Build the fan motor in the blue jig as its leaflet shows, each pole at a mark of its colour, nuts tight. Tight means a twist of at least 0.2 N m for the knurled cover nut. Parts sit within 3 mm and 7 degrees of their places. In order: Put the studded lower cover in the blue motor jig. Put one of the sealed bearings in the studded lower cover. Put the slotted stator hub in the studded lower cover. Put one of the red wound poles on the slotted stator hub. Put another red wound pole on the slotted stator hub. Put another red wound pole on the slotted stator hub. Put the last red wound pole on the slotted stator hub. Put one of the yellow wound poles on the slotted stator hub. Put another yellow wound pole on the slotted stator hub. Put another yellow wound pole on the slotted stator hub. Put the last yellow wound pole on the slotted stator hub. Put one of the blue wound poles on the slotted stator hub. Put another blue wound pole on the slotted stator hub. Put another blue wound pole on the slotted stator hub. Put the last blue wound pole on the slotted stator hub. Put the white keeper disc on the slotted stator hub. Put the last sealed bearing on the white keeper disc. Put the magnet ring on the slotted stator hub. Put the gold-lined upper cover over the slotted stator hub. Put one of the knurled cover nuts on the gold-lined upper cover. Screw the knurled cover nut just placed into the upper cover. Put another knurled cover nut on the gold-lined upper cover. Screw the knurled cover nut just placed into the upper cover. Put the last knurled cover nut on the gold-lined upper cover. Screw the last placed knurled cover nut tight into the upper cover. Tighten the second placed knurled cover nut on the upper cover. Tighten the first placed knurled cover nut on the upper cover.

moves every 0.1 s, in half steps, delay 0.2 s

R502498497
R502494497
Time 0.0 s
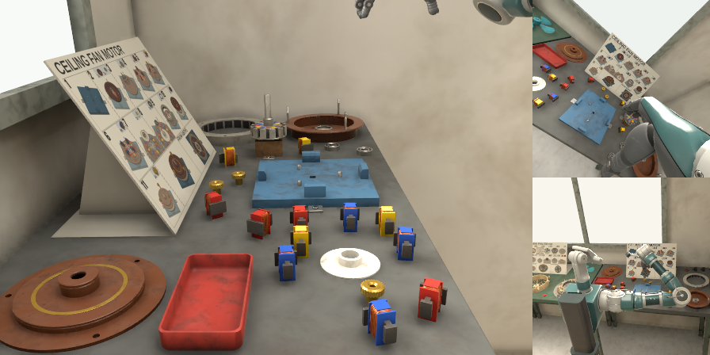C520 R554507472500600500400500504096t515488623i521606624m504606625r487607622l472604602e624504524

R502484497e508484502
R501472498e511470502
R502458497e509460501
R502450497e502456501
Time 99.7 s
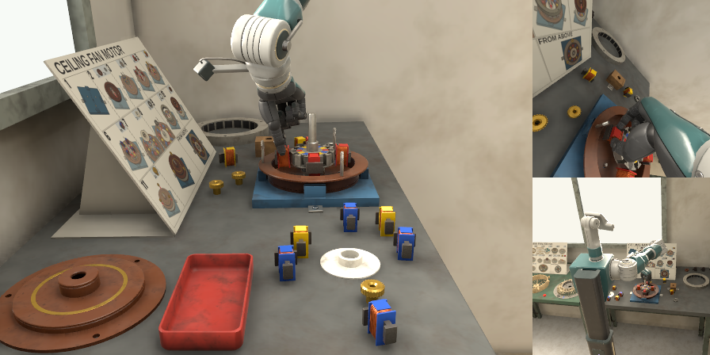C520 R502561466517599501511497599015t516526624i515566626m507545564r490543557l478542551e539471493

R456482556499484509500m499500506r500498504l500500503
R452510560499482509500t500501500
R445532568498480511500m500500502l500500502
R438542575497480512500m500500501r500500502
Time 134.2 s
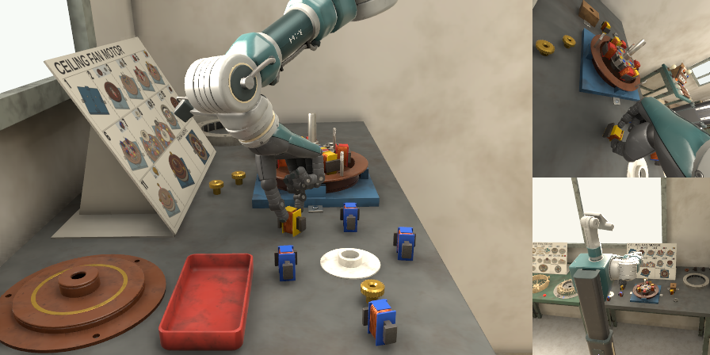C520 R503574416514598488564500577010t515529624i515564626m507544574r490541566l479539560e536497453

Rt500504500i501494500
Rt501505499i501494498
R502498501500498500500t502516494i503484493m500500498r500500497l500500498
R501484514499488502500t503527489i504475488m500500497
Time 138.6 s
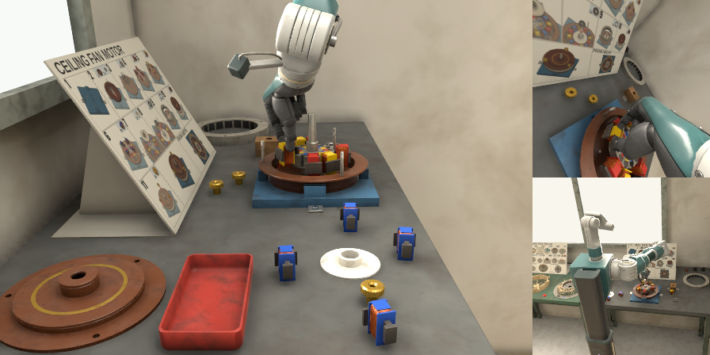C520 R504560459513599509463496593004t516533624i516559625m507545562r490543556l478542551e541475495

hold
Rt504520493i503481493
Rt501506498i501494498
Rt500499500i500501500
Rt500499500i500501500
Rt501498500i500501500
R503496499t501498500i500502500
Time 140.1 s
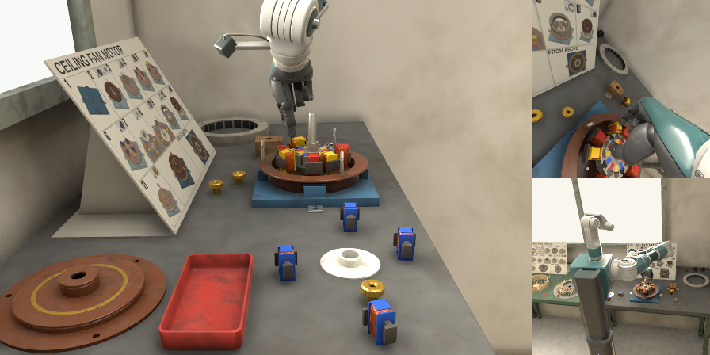C520 R507556473512599502505497600020t515522624i515572626m506543572r490541563l478540557e546474504

R518516584502574508500r500500502
R519522583502576508500l501500501
R518528584503576506500m500500501
R517530583503574506500
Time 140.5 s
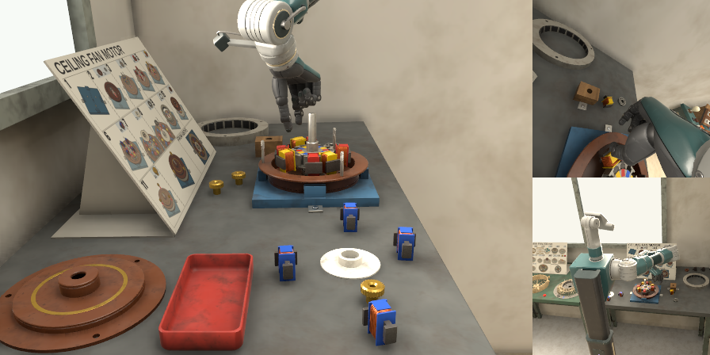C520 R510559491506600498557498582021t515522624i515572626m506544574r490541565l478540559e554478512

R517530579506570506500
R516524572506564506500
R513518554504548505500
R509512533503532502500
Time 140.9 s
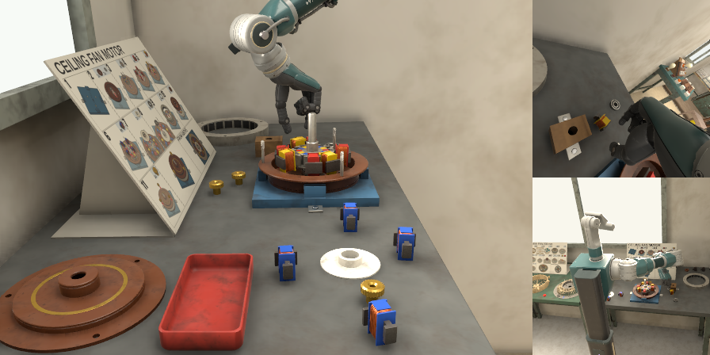C520 R513566508501600499590499544021t515522624i515572626m506543574r490541566l479539559e559482517

R504504514502514501500
R503500502500504500500
hold
hold
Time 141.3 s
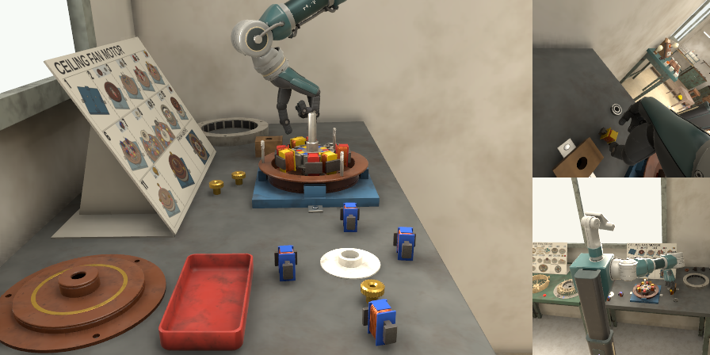C520 R514567513500600500595500530021t515522624i515572626m506543574r490541566l479539559e560483518

R503512499t500502500i500497500
R503526499t500504500i500495500
R502532497i500495500
R500526496t500504501i500494500
R502514497i500494500
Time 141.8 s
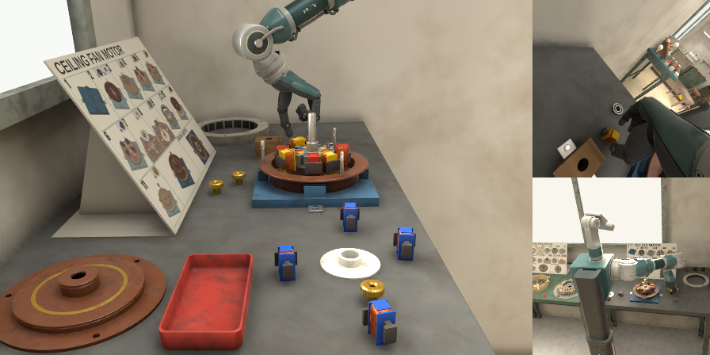C520 R514571513500600500595500530017t515524624i515569626m506543574r490541566l479539559e560485517

R503504499t500504500i500494500
Rt500506500i500494500
Rt500506500i501494500
Rt500505500i501493500
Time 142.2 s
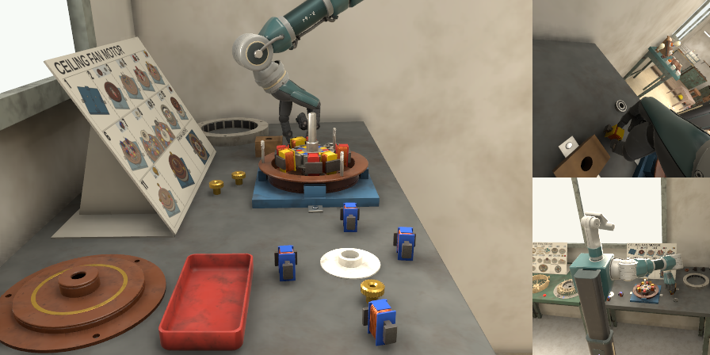C520 R514574513500600500595500530011t515528625i515563626m506544574r490541566l479539559e559487516

Rt500506498i501492498m500500499
Rt502517494i503482493m500500497r500500498l500500498
R502496497t503528488i505473486r500500497
R504478493500494500500t503531487i505473486m500500497l501500497
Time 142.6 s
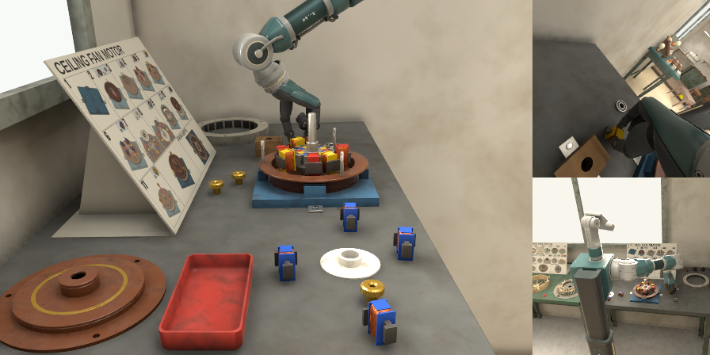C520 R514574513500600500595500530006t515530625i516559627m506544574r490541566l479539559e559486516

R505458487500488500500t503531487i505471486m500500497r500500497
R512446475502474497500m500500497r500500497l501501498
R516444461503458495500m500500497l500500498e499464509
R519448446504442493500i505470485m500500497r500500497l500500498
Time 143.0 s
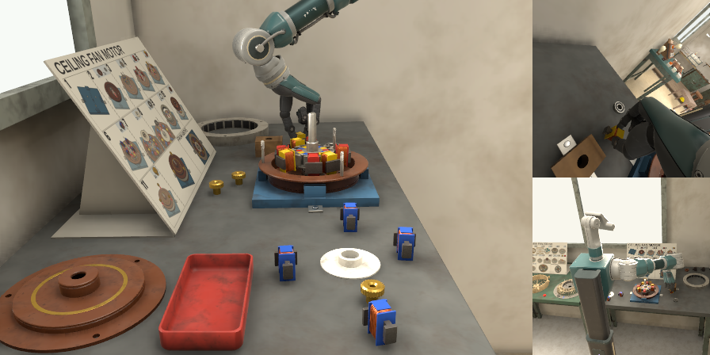C520 R514570512500600500594500534004t515532624i516558626m506544571r490541562l479539556e560484518

R522454437506432494500
R525458432506426494500t504530487m500500497r500501497l500501498
R526458430506424494500e484456491
R526458430507424495500i505470485m500500497r500501498l500501498e480454486
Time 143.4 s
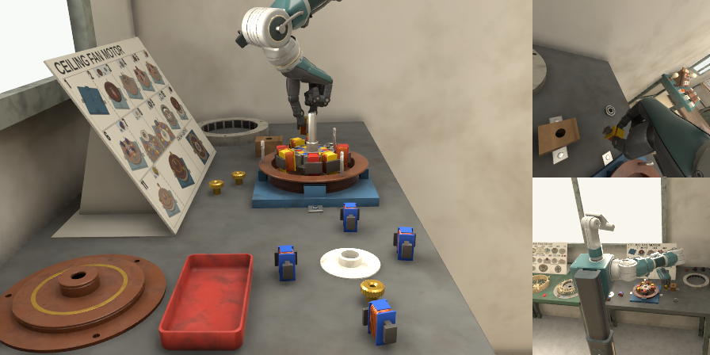C520 R518558500504600504569494572004t515532624i517559626m506544567r490541559l479540554e560476519

R526458430509426496500e481466485
R528472431509426496500e480482482
R528486435508428498500t505530487m500501499r499501499l500501499e478484478
R528500435507428500500
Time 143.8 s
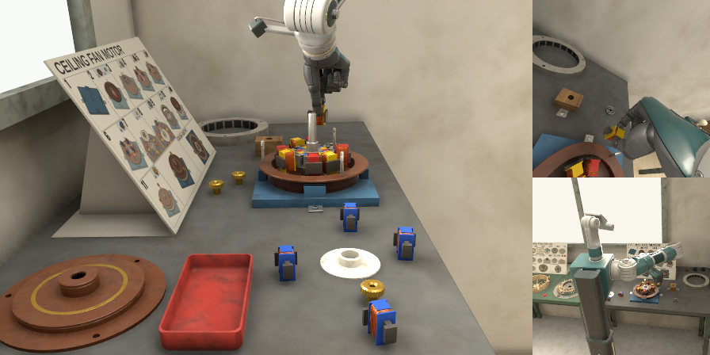C520 R523551488503599511527489595004t515532624i516559626m506544564r490541557l478541552e557469517

R526506434506430501500
R525516445506440501500
R519520458506454501500
R511524476502476501500
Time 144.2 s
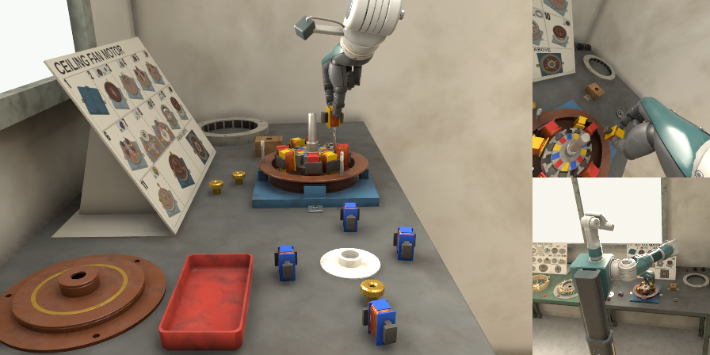C520 R528550473494598517470482594005t515532624i516559626m506545563r490542556l478542551e550468510

R505526491500492500500
R501524498
R501518498
R501510498
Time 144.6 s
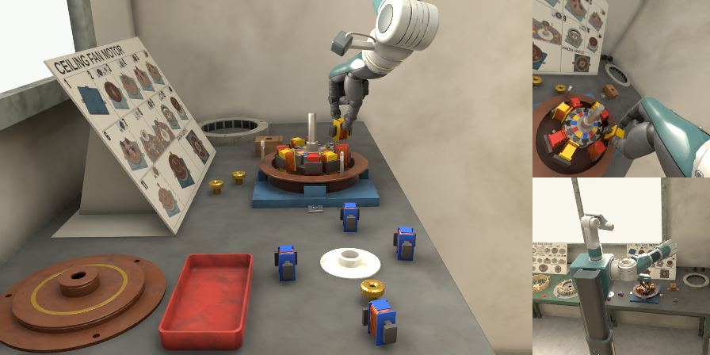C520 R530555470491598518456480588005t515532624i516559626m506545563r490542556l478542551e548470507

hold
R503502499
hold
hold
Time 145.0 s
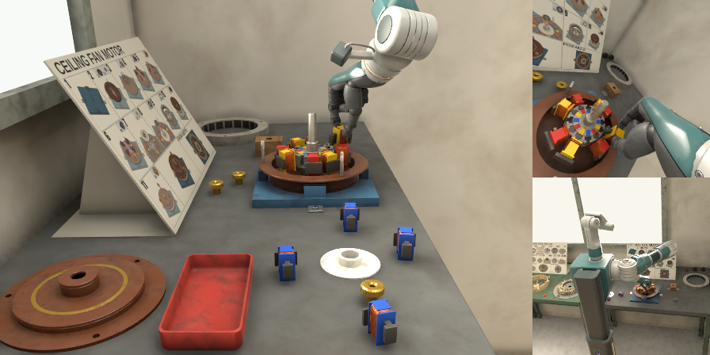C520 R530558470491598518456480588005t515532624i516559626m506545563r490542556l478542551e548472507

R502498497
R502498497502500501500
R498500496502502504500
R493502496503506506500
R495502497503506506500
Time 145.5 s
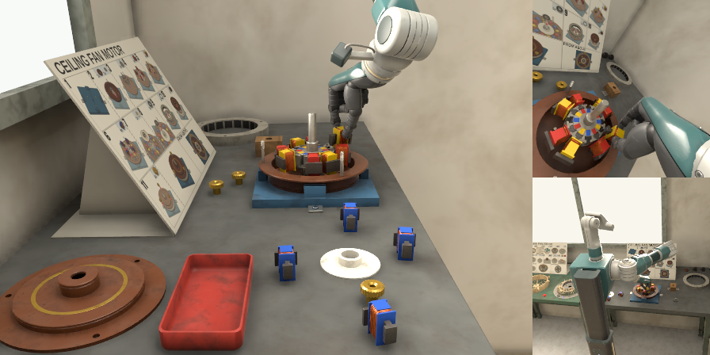C520 R530558470491598518456480588005t515532624i516559626m506545563r490542556l478542551e548473506

R498502499
R500502500
R501504498
R502504497
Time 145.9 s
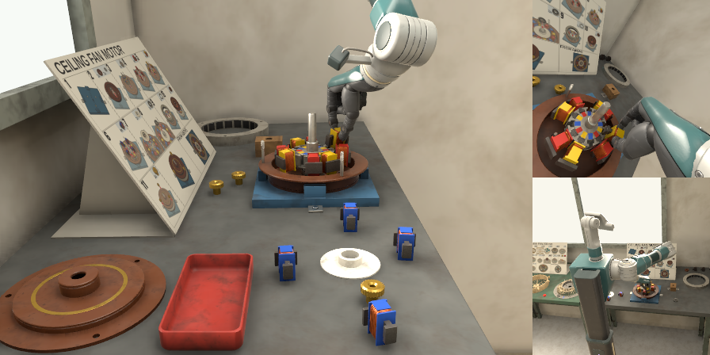C520 R528559470488597520460477589005t515532624i516559626m506545563r490542556l478542551e547474505

hold
R502502501493500496500
R499504506480500491500
R498504508475500488500
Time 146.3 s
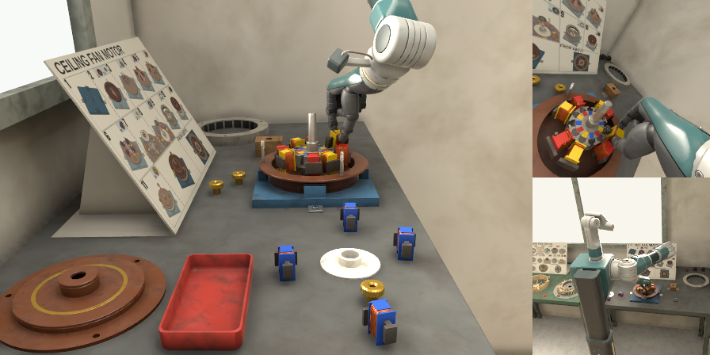C520 R528560470488597520460477589005t515532624i516559626m506545563r490542556l478542551e547474505

R497502505476500489500
R497500501483500493500
Rt505530488r500501500
R501498498
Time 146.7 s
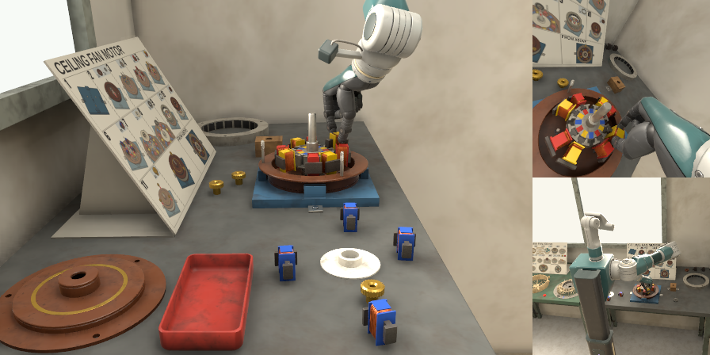C520 R528561471497600504459495591005t515532624i516559626m506545563r490542556l478542551e554471514

hold
hold
Rt504522492i504478491
R501500498t501506498i501493498
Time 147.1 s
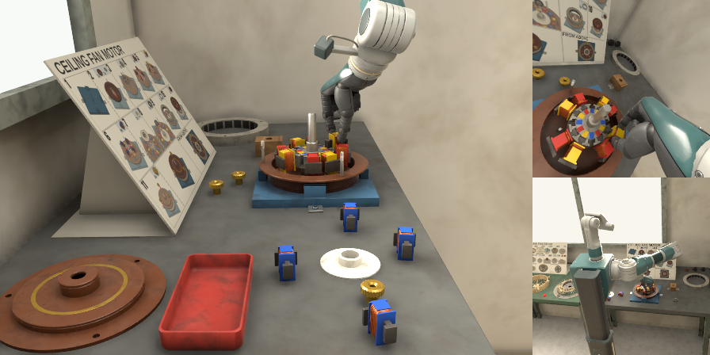C520 R528561471497600502459497591005t516532624i516559626m506545563r490543556l478542551e554471514

Rt500499500i500501500
Rt500499500
Rt500499500i500502500
R502496497t500498500i499502500
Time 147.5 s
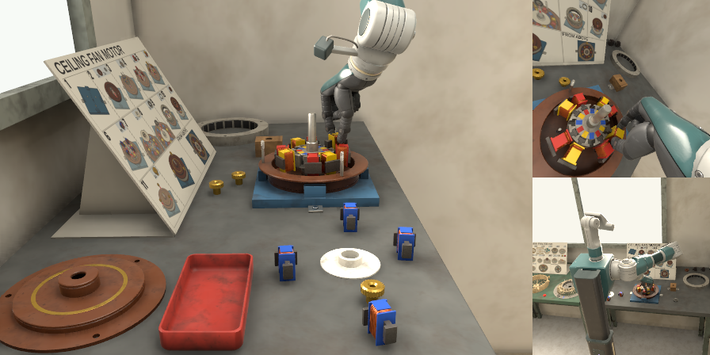C520 R528561471497600502459497591008t515530624i516561626m506545563r490543556l478542551e554471514

R501480491500496500500t500494500i499506499m500500502r500499502l500499501
R498458480500492500500t500489500i499511499m500498504r500498503l500498504
R492436465500486500500t500493500i500509500m500499508r501497505l501497504
R487424451500482500500t500497500i500505500m500500505r500499506l501499505
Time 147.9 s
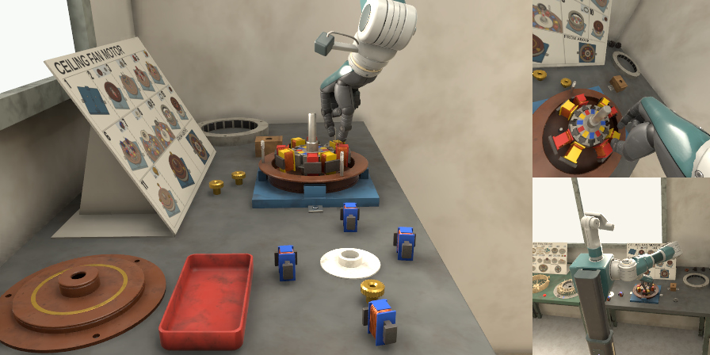C520 R527557469497600502456497590016t515525625i515567625m506544565r490542558l478541552e554468514

R485434445501480498500m500500503
R483458442501478498500m500500502r500500504l500500503
R479492428500472500500m500500502r500500502
R473518411500466500500m500500502r500500502l500500502e453504438
